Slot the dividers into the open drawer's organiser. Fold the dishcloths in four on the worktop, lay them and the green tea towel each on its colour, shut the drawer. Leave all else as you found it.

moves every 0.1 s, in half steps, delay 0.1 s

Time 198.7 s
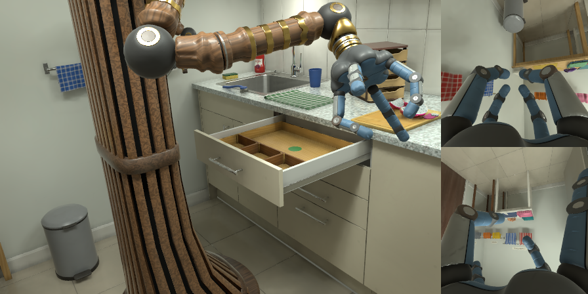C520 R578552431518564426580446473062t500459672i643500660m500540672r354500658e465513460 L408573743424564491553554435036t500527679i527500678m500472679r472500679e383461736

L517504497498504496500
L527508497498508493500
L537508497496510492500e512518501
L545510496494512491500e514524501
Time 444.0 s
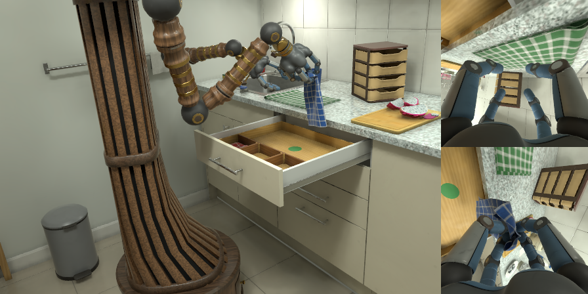C520 R592571648561569538579449466005t500486674i511501672m502511672r490496672e470591622 L571590729577564495454561565072t500546679i546500679m500454679r454500679e431553791

hold
hold
hold
hold
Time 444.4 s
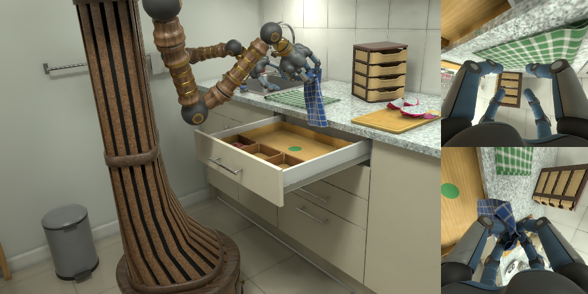C520 R592571648561569538579449466005t500486674i511501672m502511672r490496672e470591622 L571590729577564495454561565072t500546679i546500679m500454679r454500679e431553791

hold
hold
hold
hold
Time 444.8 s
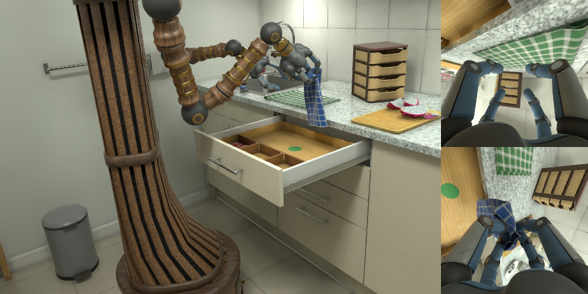C520 R592571648561569538579449466005t500486674i511501672m502511672r490496672e470591622 L571590729577564495454561565072t500546679i546500679m500454679r454500679e431553791

hold
R500500500
R506502502500500503500
R511504505
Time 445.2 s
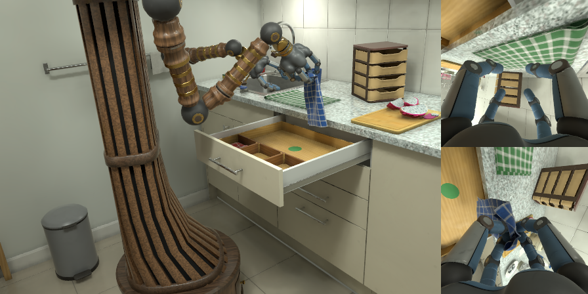C520 R592571648561569538579449466005t500486674i511501672m502511672r490496672e470591622 L571590729577564495454561565072t500546679i546500679m500454679r454500679e431553791

R517508510498500503500
R522512514
R528514516498500503500
R529512518496500505500
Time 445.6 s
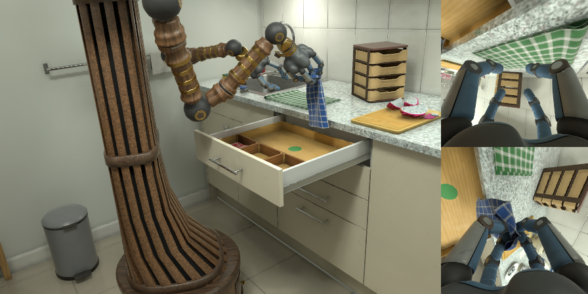C520 R596573651559571537580451466005t500486674i511501672m502511672r490496672e473588627 L571590729577564495454561565072t500546679i546500679m500454679r454500679e431553791

R531512518496500505500
R530514520496500505500
R530514517496502505500e521478535
R530514517498500503500e521476533
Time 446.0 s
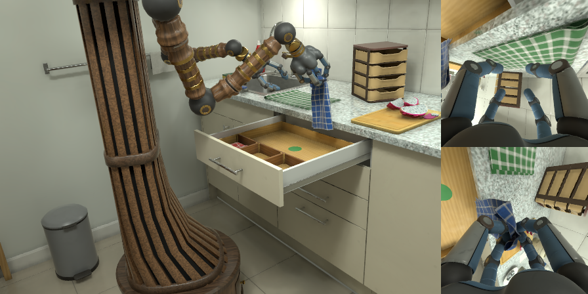C520 R604577656556575535583454468005t500486674i511501672m502511672r490496672e479583635 L571590729577564495454561565072t500546679i546500679m500454679r454500679e431553791

R530512520498500503500e524478528
R531512518496502505500
R531514518496500505500
R530514520498500503500i472499479
